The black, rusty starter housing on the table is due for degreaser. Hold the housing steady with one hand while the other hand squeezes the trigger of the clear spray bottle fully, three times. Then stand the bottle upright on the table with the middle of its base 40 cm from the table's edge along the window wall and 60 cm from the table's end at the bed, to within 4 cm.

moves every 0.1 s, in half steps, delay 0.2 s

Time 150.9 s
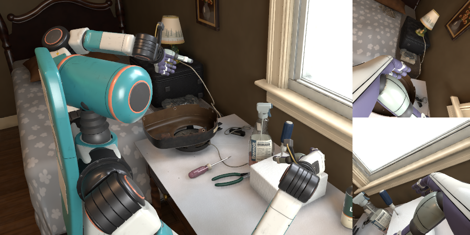C528 R581649472476539589597503525093t515490622i521603619m504605623r487605619l472601598e519692398 L503609574583545534551464422093t515510622i521397619m504395623r487394619l472398598e400582562

hold
Rm500499500
Ri498500500m500485501r500493502l500498501
Ri496500500m500461494r500464501l501481507
Ri495500500m501442477r501441485l504457503
Rm502447465r503438464l509439482
Rm502468470r505460461l509450468
Ri499500500r503483471
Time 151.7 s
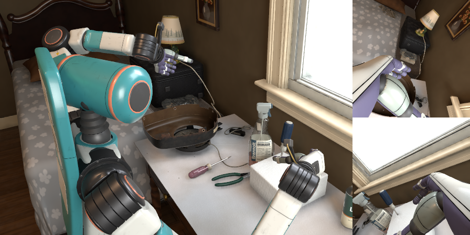C528 R581649472476539589597503525075t515490622i517603619m505557612r487560616l473573605e519692398 L503609574583545534551464422093t515510622i521397619m504395623r487394619l472398598e400582562

Rm501497493l503492483
Rr500498494
R497498505500502500500t500504500i500497501r500499497l501499497 L496504503501500503500t500496500i500503501m500504500r500504500l500502501
R494496515502504501500t500508500i500494502 L491512509500502504500t500493500i500506502m500507500r500507500l500505503
R486494533506508501500t500510500i499491503 L481528522500504509500t500490500i500509503m500510500r500510500l500507504
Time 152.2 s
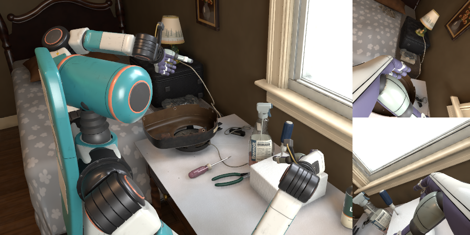C528 R581649472477539589597503524065t515490622i516603619m506537587r491532580l481533572e519692398 L502609574583545534551464422093t515510622i521397619m504395623r487394619l472399598e400582562

R480490553508512502500t500511500i499490503 L470544534503506515500t500489500i500510503m500511500r500511500l500506503
R478490561510514503500t500505500i500495501r500500499l501500499e488508521 L465550538504506518500t500489500i500511502m500511500r500511500l501507503
R476490560510514503500t501520500i501482502m500498497r500499496l502500497e495502504 L466550536502504517500t500488500i500511501m500511500r500511500l501508503
R477492558510514503500t500501500i500499500m500499500r500500499l501500500e500500504 L468548533502504517500t500490500i500511501m500512500r500511500l501509503e480586519
R477490558510514503500t500503500i500495501e501500510 L471548532502506517500t500492500i500510500m500512500r500511500l500509503e475556504
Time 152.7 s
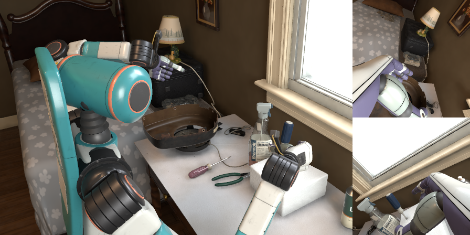C528 R577647485485533593599504515047t515503622i515592622m506537587r491531578l481532571e516694404 L496620581578555531551472419070t515495622i521410623m504410623r488410620l472408603e395595566

R477492558508514502500t499494499i499506499m500501502e502498517 L473546533502506517500t500494500i500511500m500512500r500511500l500509502e464496482
R478490556508514502500r500500501e502496522 L468544533503504515500t500495500i500505500m500505500r500505500l500508502e461460472
R477488563510514503500t500498500e502494529 L465552535504504518500t500495500i500504500m500504500r500505500l500503501
R472490576511518504500i500501500e505492541 L459564546504508523500t500494500i500503500l500501500
R471490587513522505500e506490551 L453572552502508526500t500497499i500505499m500504499l500503501
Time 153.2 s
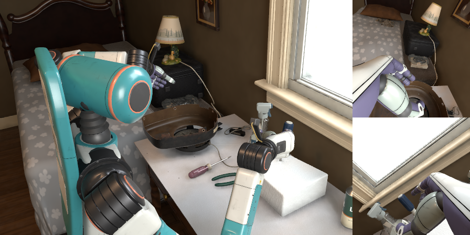C528 R571645501497525597600505502042t515506622i515589622m506536587r491531578l482532571e516693407 L487634590570566528551482416044t515484622i521424623m504425623r488424620l472421607e387603565

R477494588514522503500e507484554 L450572553502508526500t500503500i500501500m500501500l500501500
R489504583514520503500e508482548 L454572550503508524500t500501500l500503501
R501514569511518504500e510482540 L462564545504508523500t500498500
R508516552510516503500e510484528 L468552537503506520500t501485497i500506499m500503499
R509514533508510502500e506488517 L478534524502504513500t500499500i500501500m500499500
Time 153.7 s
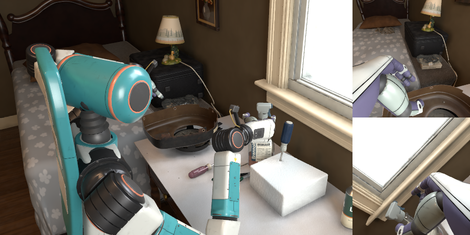C528 R566644524514513598598510484043t515505622i515590622m506536587r491531578l482532571e518690420 L475654604556580524546495411040t515482622i521427623m504427623r488426620l472424607e381594559

R509510516504506502500e505492507 L486518513501502507500t499500500m500499500
R504504505 L494506503t499505501
hold
R498500499 Li500499500
hold
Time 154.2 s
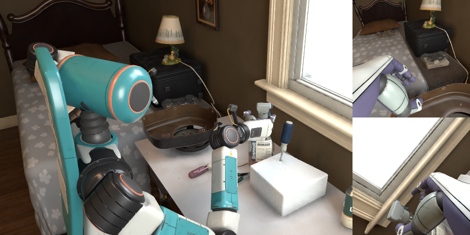C528 R568646531521509597597512478043t515505622i515590622m506536587r491531578l482532571e520687425 L470661609549584524544500410036t515478622i521428623m504427623r488426620l472425608e382594559

R500500500
Ri500499500 L500500500t500499500i500501500m500501500r500502500l500501500
R503502504t500504500i500495501 L502506501t500496500i500504500m500504500r500505500l500504500
R507504513e512490500 L503516504500498500500t500495500i500505500m500505500r500506500l500505500
R512510525500498500500i500496501e522480501 L507530508500496500500i500505500m500505500r500505500l500505500
R517516535i500497500e517480511 L511542513500494500500t500496500i500504500m500504500
R519518540500498500500t500501500e505486521 L511550513500494500500t500499500i500501500m500501500l500502500
R516516541501498498500t500501500i500498500e499488527 L509550512500494500500t501494498i500503499m500502499r500504500l500504500
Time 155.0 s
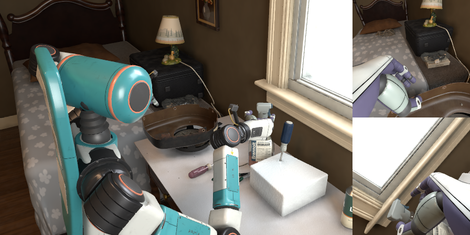C528 R570648534521509597597512478037t515509622i515585623m506536587r491531578l482532571e522685425 L471665610549584524545500411027t515474622i521432623m504431623r488432620l472430608e384596561

R513512535t500502500i500497500 L511544508t500499500i500502500m500502500r500503500l500503500
R510508528500498500500t500503500 L509540505t500497500i500503500m500504500l500503500
R504504523t500504500 L507532504
R502502517t500502500i500495500m500500499r500500499 L505524503t500499500i499500500m500499500r500503500l500503500
R501502510t500506499i500491500m500499497r500499497l501500498 L502516501t500494499i500503500m500501500r500505500l500504500
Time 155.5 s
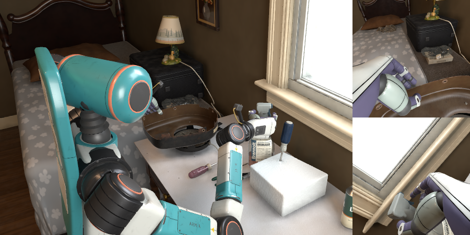C528 R574652544519509598597512480033t515511622i515581623m506536587r491531578l482532571e522681432 L474678613548584526548500412020t515470621i521435623m504435623r488436620l472434608e389607567

R500500504t500500499i500497500m499500500r500500499l501500500 L500506500t500500501i500502500m500502501r500503500l500501500
Rt500503500m500500501 Lt500497500i500504499m500504500r500504500l500503500
Rt500505500 L500500500t500498501i500504499m500505500r500506500l500504500
Rt500502500 Lt500496500m500506499
Rt500502500 Lt500496500i501500500m500505500r500506500l501504500
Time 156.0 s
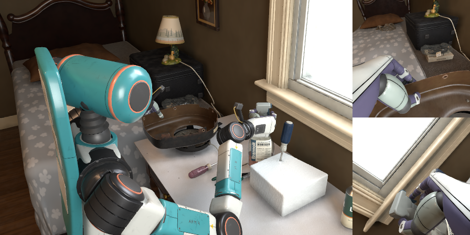C528 R574653547519509598597512480026t515515622i515576623m506536586r492531577l482532570e522681434 L475682613548584526548500412014t515467622i521439623m504438623r488440620l472437608e390610568

Rt500502500 Lt500496500i500499500m500505500l501505499
Lt500496500m500504500r500501499
Rt500504500 Lt500496500m500505500l500504499
Rt500501500i500497500 Lt499496500i500499501m500500499l500501500
Rt500505499i500492500m500499498r500500498l500500499 Lt500498499i500496501m500501499l500498501
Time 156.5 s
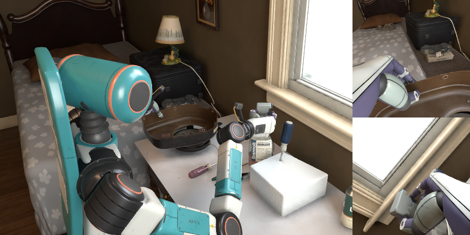C528 R574653547519509598597512480023t515519622i515578623m507536587r492531578l482532570e522681434 L474682614548584526548500412004t516462622i521440622m504445623r487446620l473445607e390610568

Rt501509498i501487499m500498496r500499496l501499497 Lt500494497i500499500m500503498r500502499
Rt501512498i501487499m500498496l502499496 Lt501490495i500502499m500505498
Rt501513497i501486498m500498496r500499496l502500496 Li500504499
Rm500498496r500499496l502500496 Lm501506498
Rm500498496r500499496l501500496
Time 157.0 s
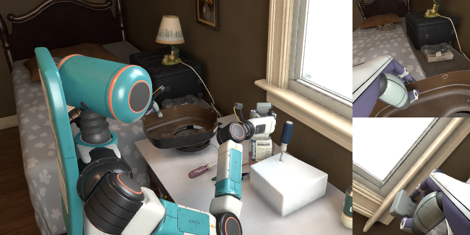C528 R574653547519509598597512480020t515520622i515575623m507535584r492531575l482531568e522681434 L475682613548584526548500412003t515459621i521439622m504445623r487445619l473444607e390610568

Rm500499496r500499496l501499496
Rm500499496r500499496l501500496 Ll500501500
Rm500499496r500499496l501500496
Rm500499496r500499496 L498496499
Rm500499496r500499496l500500498
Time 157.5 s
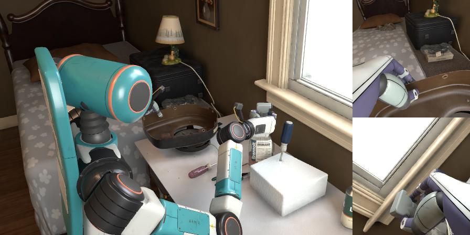C528 R574653547519509598597512480019t515520622i515575623m507532578r492529570l483530561e522681434 L475682613548584526548500412001t515459621i521442622m505445623r487445619l473444607e390610568

hold
Rm500500497r500500497l500500499 Lm500506497
hold
hold
R500496500t502511498i501488499m500501498r500501498
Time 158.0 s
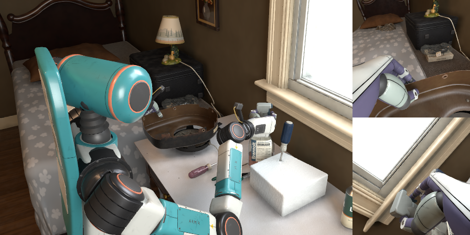C528 R574653547519509598597512480018t515520622i515575623m507531572r492528565l483531557e522681434 L474682613548584526548500412001t515459621i521442622m504445623r487445619l473444607e390610568

R500490500
R498478499t502510498i501489499m500501498
R496464498r499500498
R491458495501494503500e520482497
R483460493502486505500
R475474488501480510500i501489499
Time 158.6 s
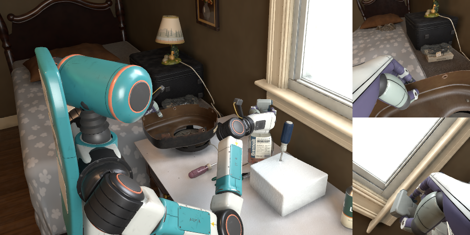C528 R574648547518509598597512481019t514520622i515576623m507532570r492529564l483531557e522679435 L474682613548584526548500412001t515459621i521442622m504445623r487445619l473444607e390610568

R467486486500472512500t503509498
R461494483500468512500
R459498484500466512500e528490454
R458500486499466513500e530484455
R458500486499466513500e528480458
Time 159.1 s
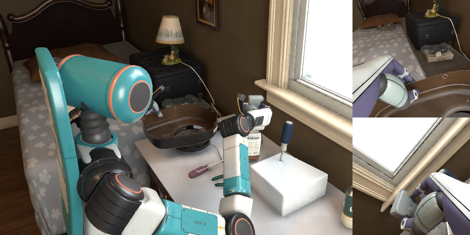C528 R565643544494509599597522504019t514520622i515576623m507532570r492529564l483531557e528677428 L475682613548584526548500412001t515459621i521442622m504445623r487445619l473444607e390610568

R458502486498466512500
R459502484495466513500
R460500485495466513500
R459502487495466513500
R458500489494466511500 Lt502491497m500507497
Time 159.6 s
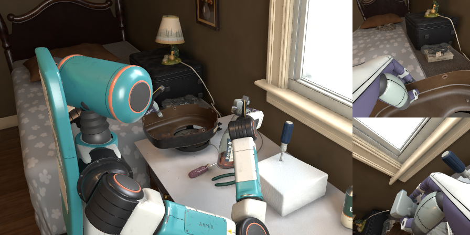C528 R552644540462508592588534533019t513520622i515576623m507532570r492529564l483531557e536672417 L475682613548584526548500412001t515459621i521442622m504445623r487445619l473444607e390610568

R459502487492466510500
R458502486492466511500
R457502488492466511500
R456498489492466511500t506510499i500490499
R456500489490466510500
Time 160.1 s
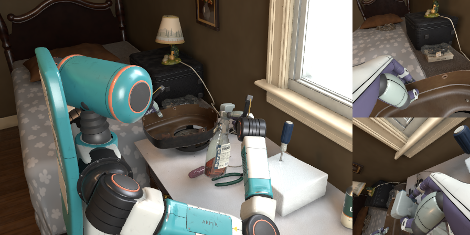C528 R540645536435508575570545556019t513520622i515576623m507532570r492529564l483531557e540666412 L475682613548584526548500412001t515459621i521442622m504445623r487445619l473444607e390610568

R457500488490466510500
R458500489491466509500e503486520
R456500489489466508500e503484524
R455502491487466507500e501486530 Li500501500m501508496r501501500
R456502489487466507500e501486532
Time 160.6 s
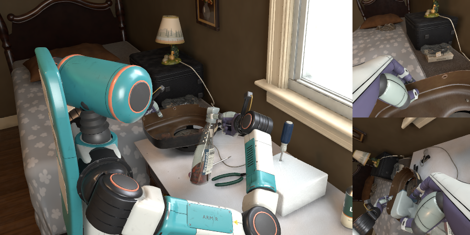C528 R527646532414507550545555570019t513520622i515576623m507532570r492529564l483531557e541663416 L475682613548584526548500412001t515459621i521442622m504445623r487445619l473444607e390610568

R456500489487466507500t507510498
R455502491486466504500
R453502490486466504500 Lt502490496m500509496r500502499l500501500
R453500490487466502500
R456500489486466501500
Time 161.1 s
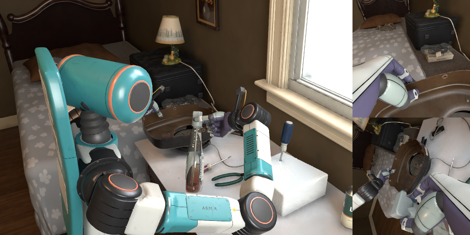C528 R514647528402507519518566573019t513520622i515576623m507532570r492529564l483531557e540659425 L474682613548584526548500412000t515459621i521442622m504445623r488445620l473444607e390610568

R456500489486466501500
R453502490487468499500
R456502492487470499500
R461502492487472499500
R472500494489480499500
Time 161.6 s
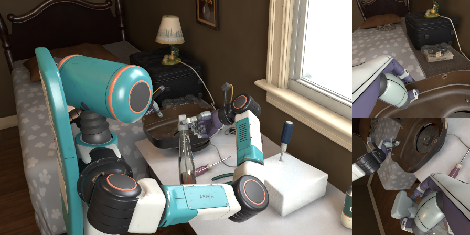C528 R501648525401506486495574567019t513520622i515576623m507532570r492529564l483531557e538655436 L475682613548584526548500412000t515459621i521443622m503446623r488445619l473445607e390610568

R482498495494488499500
R490498497
R495498497
R498498499498500499500 Li500501500m502510496r500501500
L500498500
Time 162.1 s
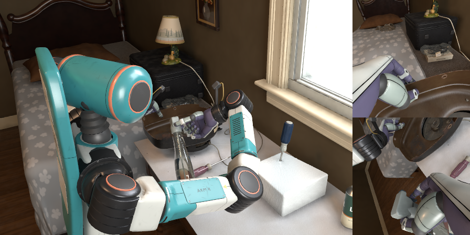C528 R496648523404505473487577562019t512520622i515576623m507532570r492529564l483531557e536653442 L475682613548584526548500412000t515459621i521443622m503446623r488445619l473445607e390609568

hold
L500498500
hold
Lt501488496r500502499l500501500
R500498496 L500498500
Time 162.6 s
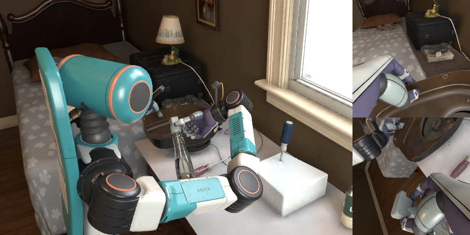C528 R496648523404505473487578562019t512520622i515576623m507532570r492529564l483531557e535653442 L474682613548584526548500412000t516460622i521443622m504446624r487445620l473445607e390609568

hold
hold
R500498500
hold
hold
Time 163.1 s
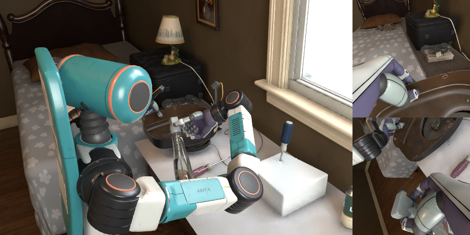C528 R496648523404505473487578562019t512520622i515576623m507532570r492529564l483531557e536653442 L474682613548584526548500412000t515460622i521443622m504446624r487446619l472446607e390610568

L501498498
Rt510516496i501483498m500500502r500501500l501500502
Rt510528490i503470493m500500503l501500503
Rt511539483i506458486l501500502
Rm500500501r500500498
